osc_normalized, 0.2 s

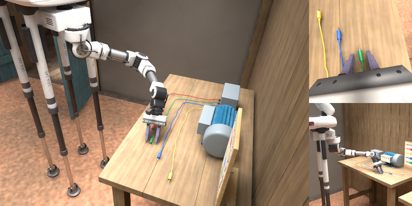R 744 -36 16, 22 -54 -82, -93 -38 0, 36. Base. Camera 1220 -712 795, -47 68 -57, 81 59 3

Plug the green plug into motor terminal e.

[0.000, 0.001, -0.002, 0.000, 0.000, 0.014, 1.00, 0.000, 0.000, 0.000]
